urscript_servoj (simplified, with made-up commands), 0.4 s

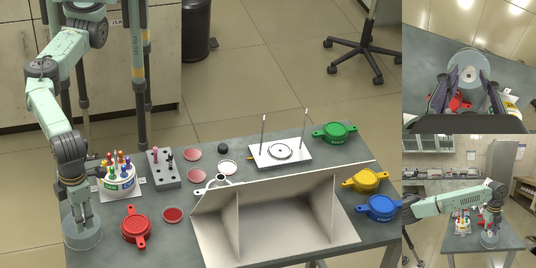R joints 15 100 -88 43 -84 99 -96, 904 86 75, 0 0 -100, -82 -57 0, 46. Torso joints 577. Camera 1940 405 1317, -74 -1 -67, -4 100 2
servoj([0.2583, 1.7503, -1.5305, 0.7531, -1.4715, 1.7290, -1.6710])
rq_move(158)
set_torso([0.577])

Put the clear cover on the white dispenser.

servoj([0.2615, 1.7454, -1.5315, 0.7603, -1.4725, 1.7236, -1.6675])
rq_move(205)
